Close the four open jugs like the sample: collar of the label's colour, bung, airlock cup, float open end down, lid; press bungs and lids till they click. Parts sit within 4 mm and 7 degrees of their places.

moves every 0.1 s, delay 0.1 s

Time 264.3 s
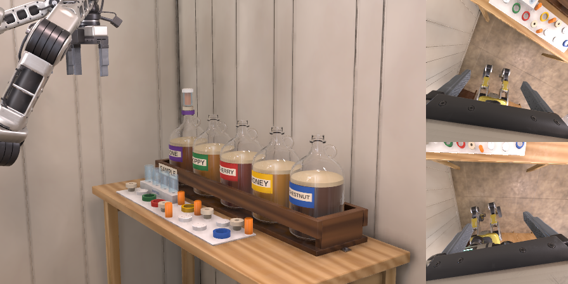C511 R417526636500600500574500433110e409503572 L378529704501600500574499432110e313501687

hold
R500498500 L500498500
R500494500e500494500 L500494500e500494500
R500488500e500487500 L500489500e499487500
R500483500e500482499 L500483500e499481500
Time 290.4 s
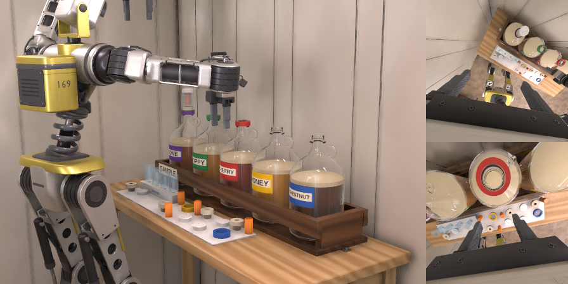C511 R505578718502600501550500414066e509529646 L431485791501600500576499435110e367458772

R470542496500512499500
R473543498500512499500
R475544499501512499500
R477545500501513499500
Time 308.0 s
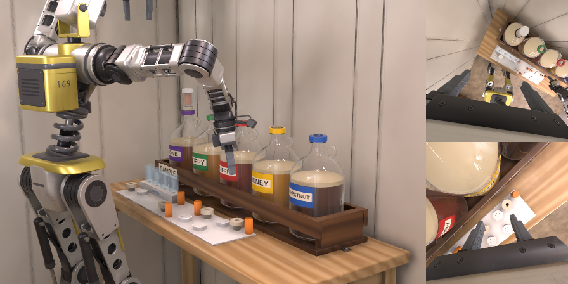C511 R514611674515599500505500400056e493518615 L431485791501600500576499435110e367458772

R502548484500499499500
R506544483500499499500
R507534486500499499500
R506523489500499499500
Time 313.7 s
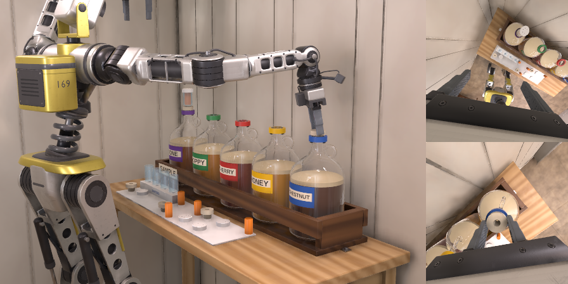C511 R576570648518598502507500400042e499524622 L430485791501600500576499435110e367458772

R501518500
R501516500
R501508500
R500500500
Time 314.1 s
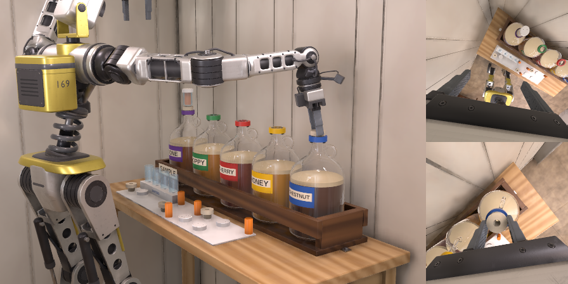C511 R576571648519598502507500400042e499523622 L430485791501600500576499435110e367458772

R500498500
hold
hold
hold
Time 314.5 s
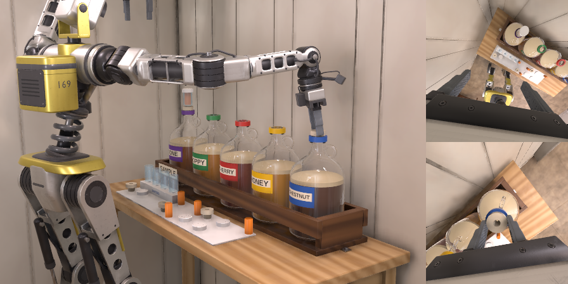C511 R576571648517599501507500400042e499524622 L431485791501600500576499435110e368458771

R500497500500499500514
hold
R500499500
hold
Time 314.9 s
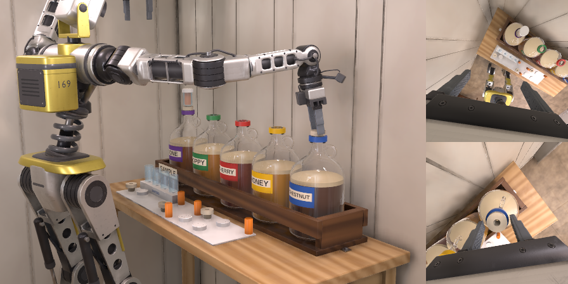C511 R576570648517599502508500400056e499524623 L431485791501600500576499435110e367458772

R500500500
R498492503
R494484508
R483482519500501500500
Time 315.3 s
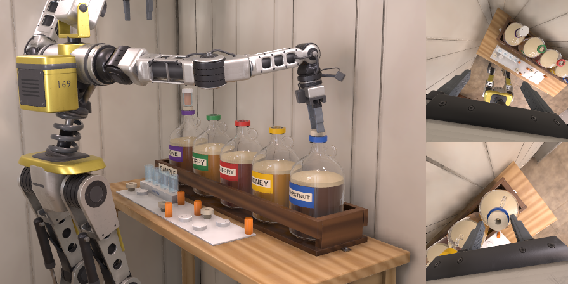C511 R575567649517599502508500400056e499524623 L431485791501600500576499435110e367458772

R473483529
R465486535
R461489536500501501500
R457495535500501502500
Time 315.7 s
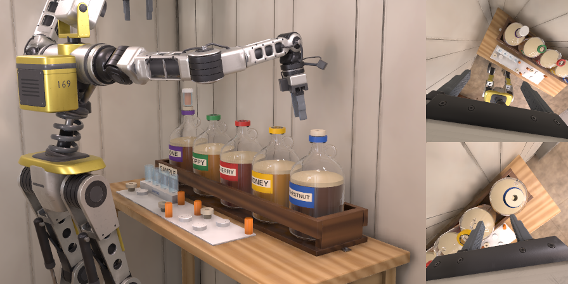C511 R563560662517598501507500400056e497520619 L431485791501600500576499435110e367458772

R455501533500501502500
R453509530500501502500
R453516527
R453523523501501502500e497498495
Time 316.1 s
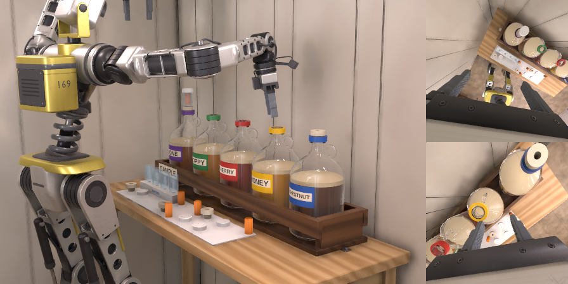C511 R544562676516599500505499400056e495517617 L431485791501600500576500435110e367458772

R454528519501502502500e497500496
R457532516500502502500e498499497
R458536513500501502500e501500501
R461539510500501502500
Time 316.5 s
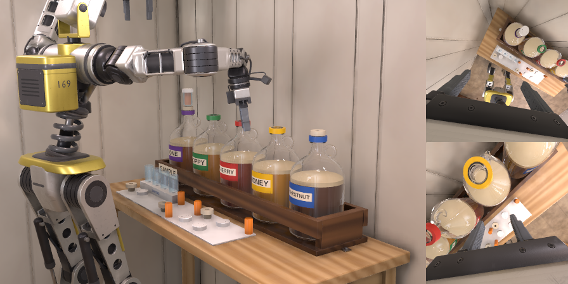C511 R524575684514599500503499400056e494516615 L431485791501600500576500435110e367458772

R463541508501501502500
R466544506501501502500
R468545505500501502500
R470547505500501501500
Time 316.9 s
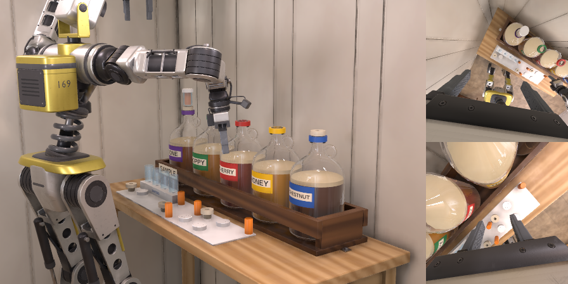C511 R507596687511599500501500400056e496521618 L431485791501600500576499435110e367458772

R473548505500502501500
R476550505
R480551505500501501500
R485550506
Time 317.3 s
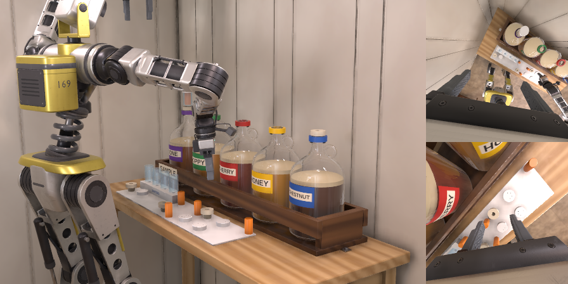C511 R497615689510599499499500400056e499530623 L431485791501600500576499435110e367458772

R491546508500501501500
R496537509
R500526509
R501513505
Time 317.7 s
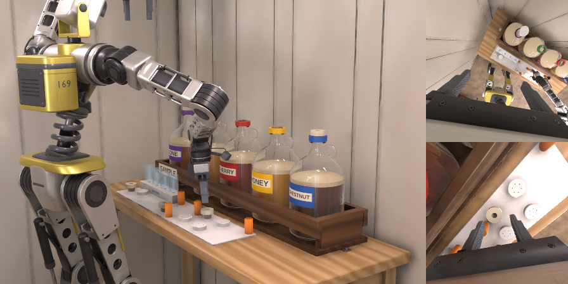C511 R494633693509600499498499400056e498545629 L431485791501600500576499435110e367458772

hold
hold
R502509501e501502503
R502518501e500507506
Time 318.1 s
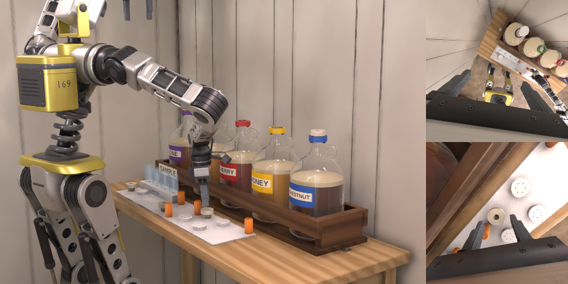C511 R494636694509600499498500400056e498548630 L431485791501600500576499435110e367458772

R502517501
R501512500
R501506500
hold
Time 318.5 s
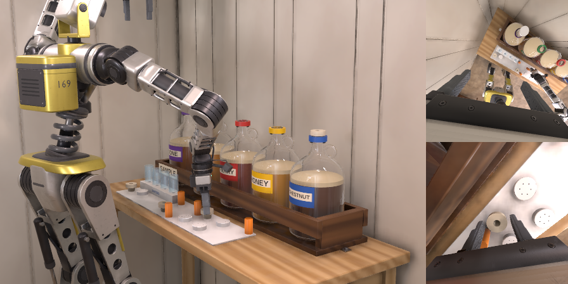C511 R495642694509600499498499400056e498551633 L431485791501600500576499435110e367458772

R500500500
hold
R500500500501500500476
hold
hold
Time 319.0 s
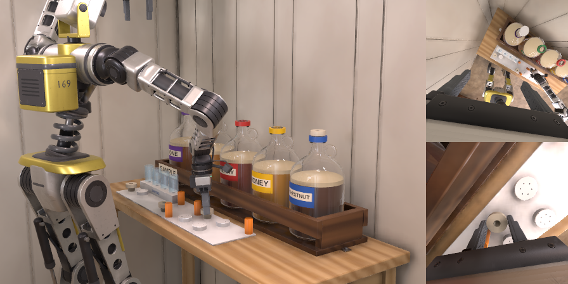C511 R495643694509600500498500400042e498551633 L431485791501600500576499435110e367458772

hold
R500498499
R499490498
R499479496
R501467493
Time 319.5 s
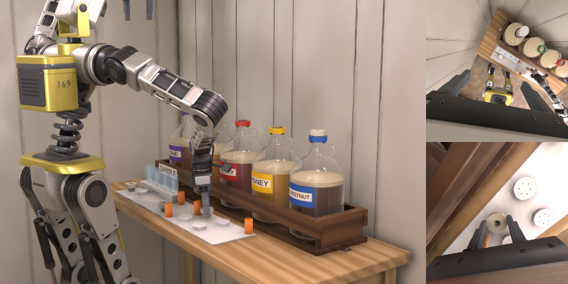C511 R495641694509600500498500400042e498550632 L431485791501600500576499435110e367458772

R502458490499498501500
R504452491499497501500
R508450494500497500500
R512449498500496500500
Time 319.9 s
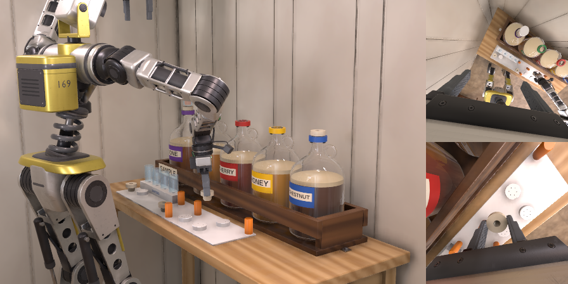C511 R496623690509600500500500400042e499537626 L431485791501600500576499435110e367458772

R515449501500496500500
R518451503500496500500
R520452505499495500500
R524453507499495500500
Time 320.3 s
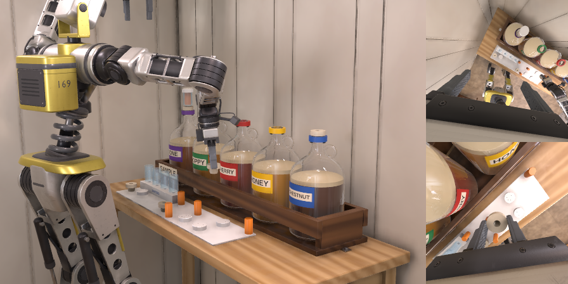C511 R502601690509600501506501400042e498525620 L431485791501600500576499435110e367458772

R527455508500495500500
R530456508500495500500
R532458507500495500500
R535462506500496500500
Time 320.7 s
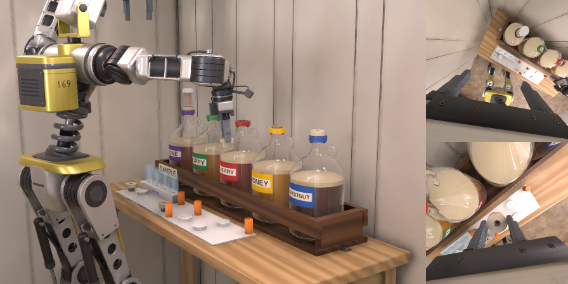C511 R513581693509600501514500401042e498523621 L431485791501600500576499435110e367458772

R539465504500496500500
R543471500500496500500
R547478496500496499500
R546488489500496499500
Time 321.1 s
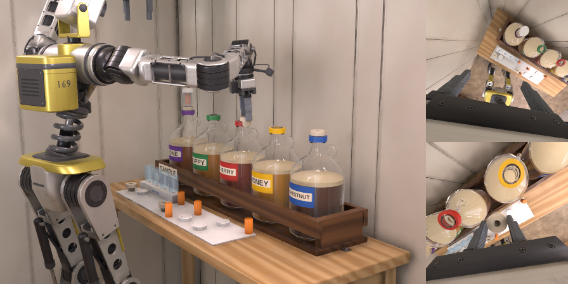C511 R530565695508600502521501402042e502527627 L431485791501600500576499435110e367458772

R543496485499496499500
R534503484499497499500
R523506487500498499500
R512505492
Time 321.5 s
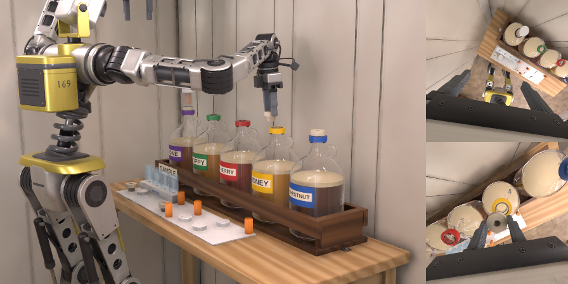C511 R548562689507600502526500404042e504528631 L431485791501600500576499435110e367458772

R504502497
hold
hold
hold
R500505500
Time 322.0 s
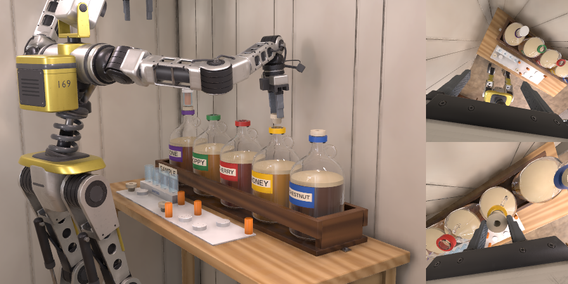C511 R551563687508600503527500404042e503528631 L431485791501600500576499435110e367458772

R499510500
R499512500
R500511500
R500510500
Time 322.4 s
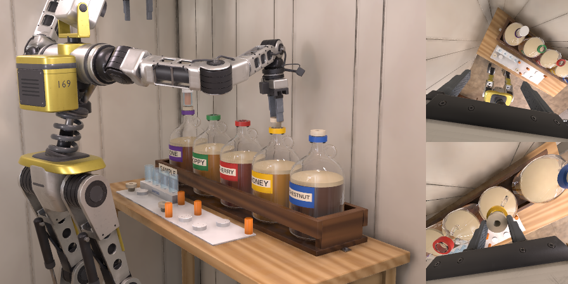C511 R551567687508600502527500404042e503528630 L431485791501600500576499435110e367458772

R500509500
R500509500e499496497
R500510500e500498499
R500514500e500502500
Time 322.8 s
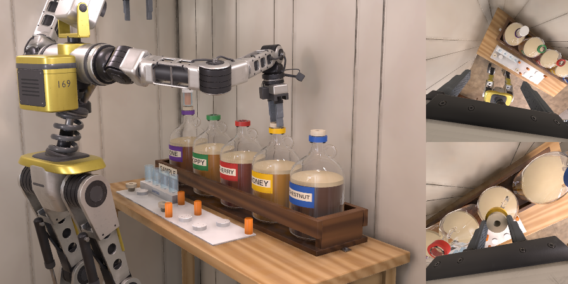C511 R551570687509600503527500404042e503528629 L431485791501600500576499435110e367458772

R501517500e499503499
R500517500
R500515500
R500507500 L503501500500500501500
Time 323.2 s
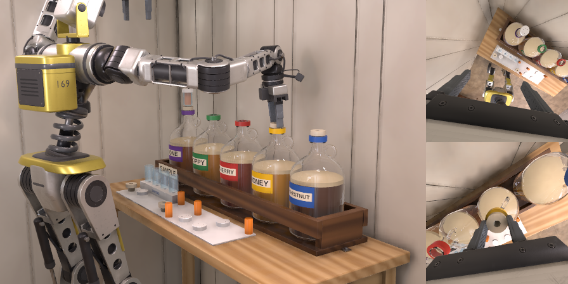C511 R551571687510599504527501404042e502528629 L430485791501600500576499435110e367458772

R500499500 L503500500
R500497500
R500496500
hold
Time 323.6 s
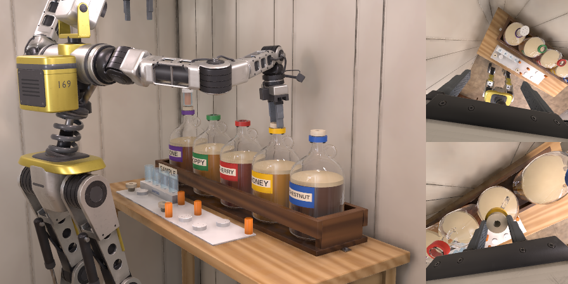C511 R551571687508600503527500404042e503528629 L431485791500600500576500435110e368458771

hold
R500496500500500500514
hold
hold
R499501500
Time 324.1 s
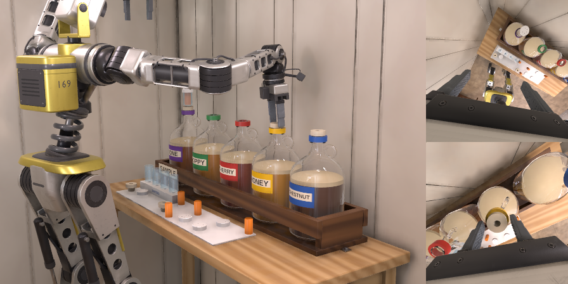C511 R551570687509600503527501404056e503528629 L431485791500600500576500435110e368458771

R498497501
R495488502
R486482507500499500500
R471484515499497500500
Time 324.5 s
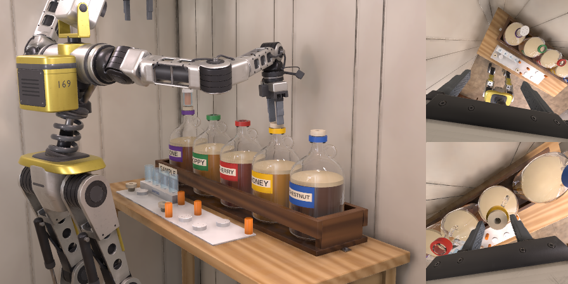C511 R550567687508600503527500404056e503528629 L431485791500600500576500435110e368458771

R459493520499495501500
R453505521500493501500
R452516519500492501500
R453524517500492502500
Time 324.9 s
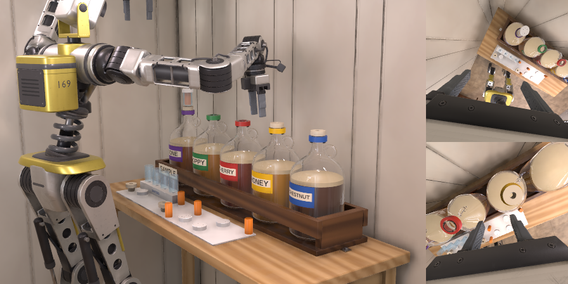C511 R534564695508600503534500406056e503527629 L431485791500600500576500435110e368458771

R455530516500492502500
R457533515499491502500
R458535514499490502500
R459537513500490502500
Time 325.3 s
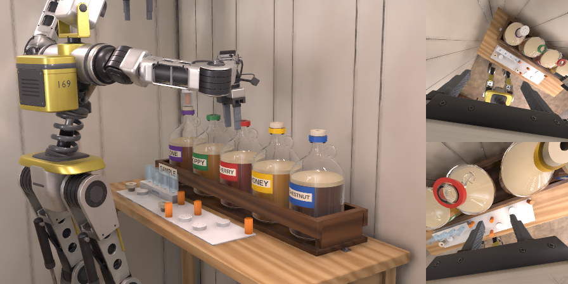C511 R514576702506600503546500411056e503530630 L431485791500600500576500435110e368458771

R461538511500490501500
R462539510500490501500e501518513
R462539510499490501500
R463539509499490501500
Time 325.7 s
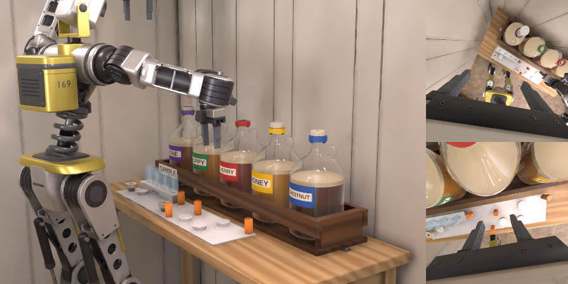C511 R497593707504600502559500419056e503538634 L431485791500600500576500435110e368458771

R463540508500489502500
R463541507500490502500
R463541507499491501500
R463541506499491500500
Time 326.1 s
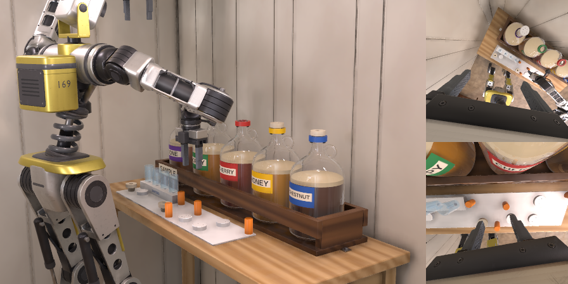C511 R481611711501600502571500429056e502550642 L431485791500600500576500435110e368458771

R464539505500492500500
R465537504500493501500
R470532503499493501500
R477524502499494501500
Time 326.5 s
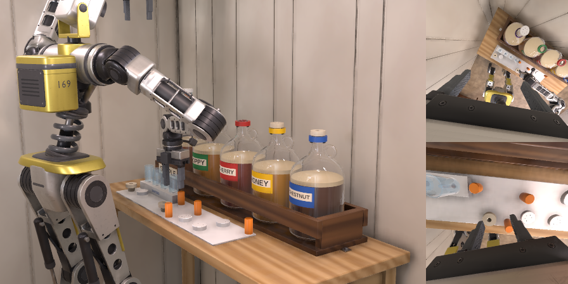C511 R465628714501600501579500439056e496564649 L431485791500600500576500435110e368458771

R485514501500496500500
R494506500500498500500
hold
hold
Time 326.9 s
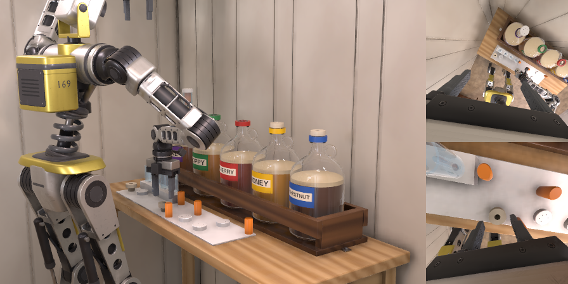C511 R458635714500600500583500444056e493569652 L431485791500600500576500435110e368458771

hold
R500509500
R500519499e498502501
R500518499
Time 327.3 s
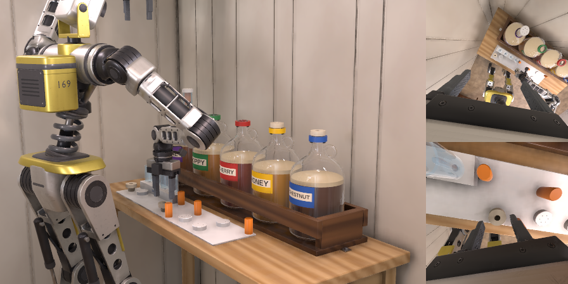C511 R458637714500600500583500444056e492569652 L431485791500600500576500435110e368458771

R500512500
R500506500
hold
hold
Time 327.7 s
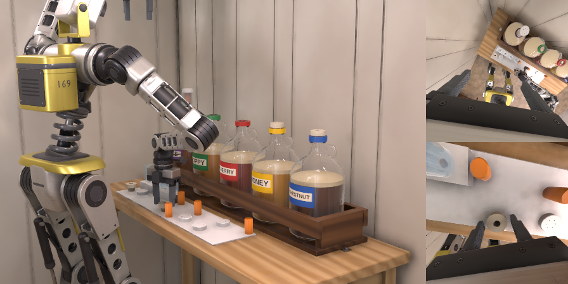C511 R458643714500600500583500444056e492570653 L431485791500600500576500435110e368458772

R500500500500500500476
hold
hold
hold
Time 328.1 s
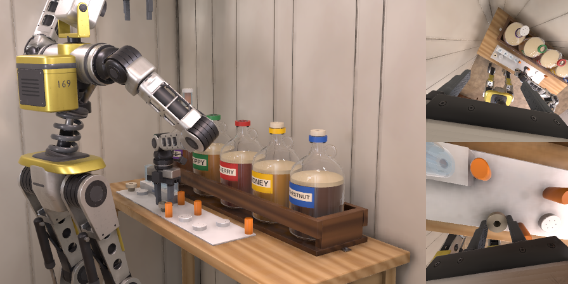C511 R458643714500600500583500444041e492570653 L431485791500600500576500435110e368458772

R500498500
R502490501
R505480502
R511469503500501500500
R517460505
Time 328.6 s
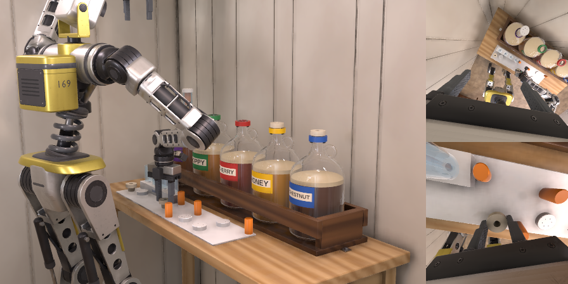C511 R459638714500600500583500444041e493569653 L431485791500600500576500435110e368458772

R521455506500502500500
R523454506500502500500
R524453506500502500500
R524453506499503500500
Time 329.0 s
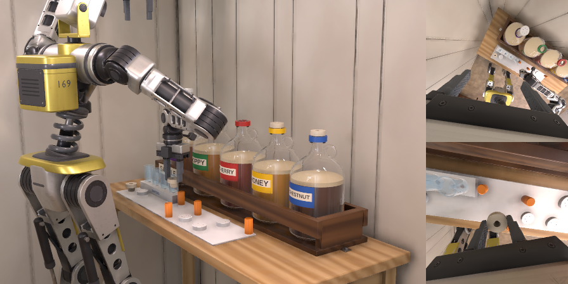C511 R467619717500600500581500442041e499561652 L431485791500600500576500435110e368458772

R525454506499503500500
R526454506500503500500
R527455506500503500500e511477503
R529456506500503500500
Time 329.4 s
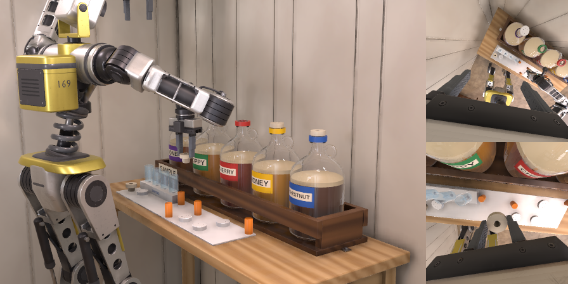C511 R478598719500600500579500438041e504552652 L431485791500600500576500435110e368458772

R530456507500503500500
R531457507500504500500e509474504
R533460507500503500500e509469504
R536462506500503500500e507471504
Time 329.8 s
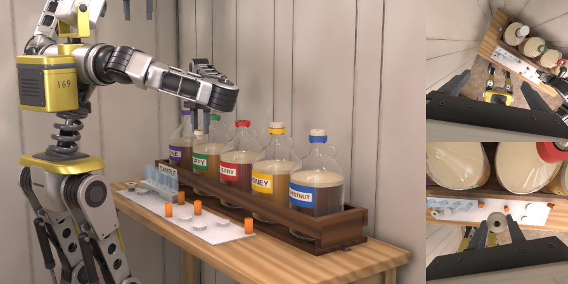C511 R491579722500600500576501434041e508541654 L431485791500600500576500435110e368458771

R540466506500503500500e505475505
R544472506500503499500e504476504
R546482505500503499500e503480504
R545492504e502488507
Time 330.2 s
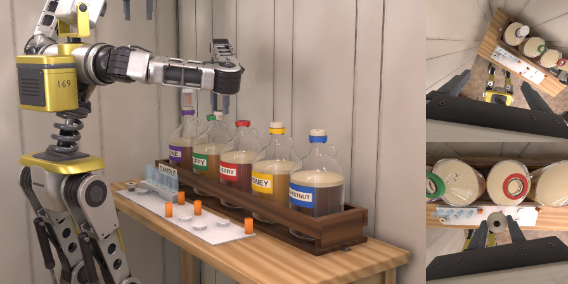C511 R509564725499600500573501431041e510529655 L431485791500600500576500435110e368458772

R536501503500502499500
R525506501500502499500
R513505500
hold
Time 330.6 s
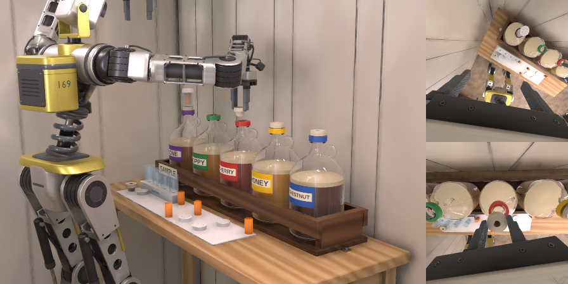C511 R525563726500600500570500429041e511527657 L431485791500600500576500435110e368458771

R500501501
hold
hold
hold
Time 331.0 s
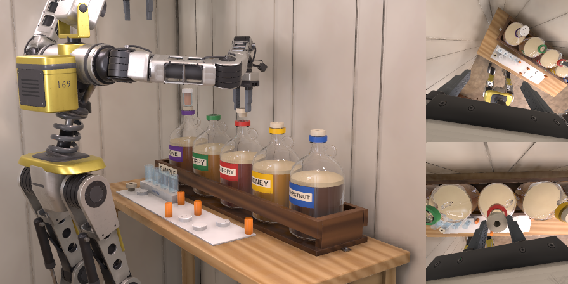C511 R526564726500600500570500429041e511527658 L431485791500600500576500435110e368458771

R500505500
R500509500
R500512500
R500512500
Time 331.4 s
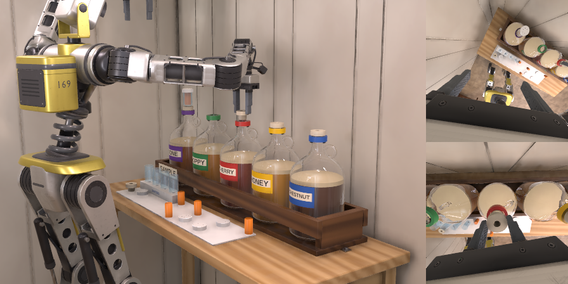C511 R526567726500600500570500429041e511528657 L431485791500600500576500435110e368458771

R500510499
R500509499
R500509500
R500510500
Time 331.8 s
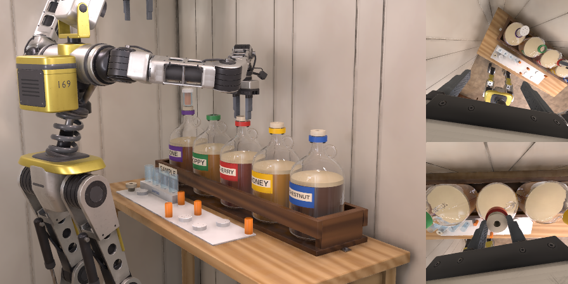C511 R526570726500600500570500429041e511529656 L431485791500600500576500435110e368458771

R500514500
R500517500
R500517500
R500514500
